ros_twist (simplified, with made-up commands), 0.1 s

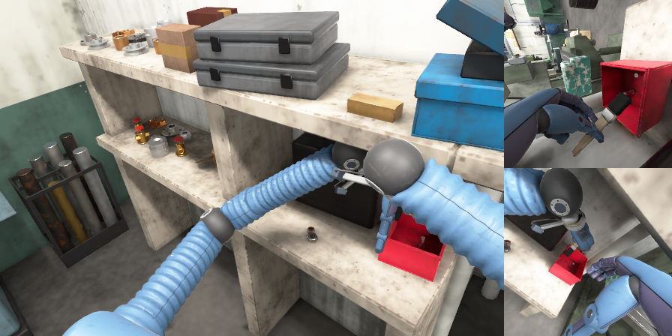R 632 -43 296, 0 0 -100, 100 0 0, 116, tips 15 -27 139, 23 111 142, 6 111 142, -11 111 137. L 881 43 205, 76 4 -65, 4 99 11, 15, tips 15 -27 145, 23 -58 142, 6 -56 142, -9 -36 57. Camera 98 -236 816, 54 63 -55, 71 -70 -10

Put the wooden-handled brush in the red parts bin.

right_twist: {linear: {x: 0.000, y: -0.006, z: 0.000}, angular: {x: 0.00, y: 0.00, z: 0.00}}
right_gripper: {position: 0.116}
right_thumb: {thumb_x: 0.000, thumb_y: 0.000, thumb_z: 0.000}
right_index: {index_x: 0.000, index_y: 0.000, index_z: 0.000}
right_middle: {middle_x: 0.000, middle_y: 0.000, middle_z: 0.000}
right_ring: {ring_x: 0.000, ring_y: 0.000, ring_z: 0.000}
left_twist: {linear: {x: 0.100, y: -0.073, z: -0.020}, angular: {x: 0.00, y: 0.00, z: 0.00}}
left_gripper: {position: 0.001}
left_thumb: {thumb_x: 0.000, thumb_y: 0.000, thumb_z: 0.000}
left_index: {index_x: 0.000, index_y: 0.000, index_z: 0.000}
left_middle: {middle_x: 0.000, middle_y: 0.000, middle_z: 0.000}
left_ring: {ring_x: 0.000, ring_y: 0.000, ring_z: 0.000}
